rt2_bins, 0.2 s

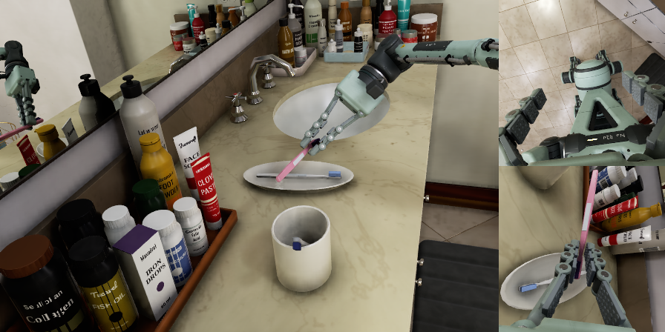R 395 -804 125, 83 3 -55, 43 -65 62, 11. L 394 26 249, 0 0 -100, 0 -100 0, 116. Camera 757 -136 559, -27 -81 -53, -91 39 -13

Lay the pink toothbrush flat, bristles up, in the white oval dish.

0 121 119 116 161 146 83 255 128 128 128 128 128 128 0
